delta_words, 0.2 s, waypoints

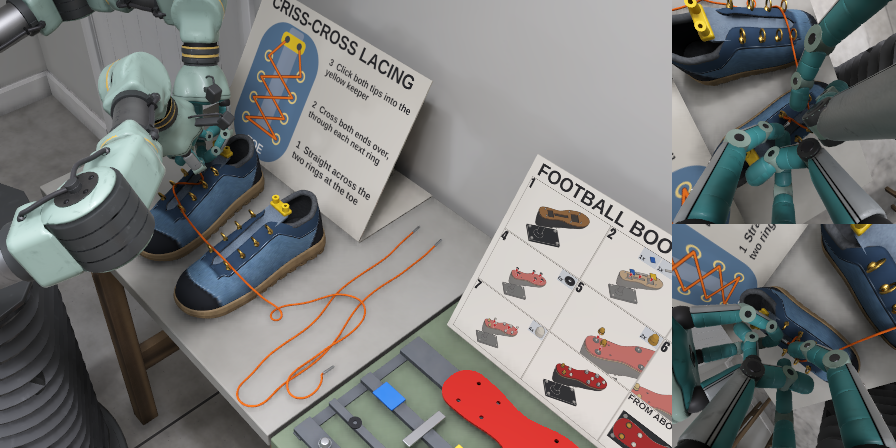R -228 838 1025, 17 87 46, -50 48 -72, 18, tips 0 24 115, 12 7 146, -12 7 146. L -219 862 1052, -3 90 -44, -63 -36 -69, 12, tips 0 -28 101, 4 -6 145, -5 -5 145. Base. Camera 1000, 0 70 72, 100 0 0

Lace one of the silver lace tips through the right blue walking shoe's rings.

R right 1 down 6 away 2 tipaway 1 tipright 2 close 1t500500500i500500500m499500500 L right 0 open 11i481503488m520503488 B500500500
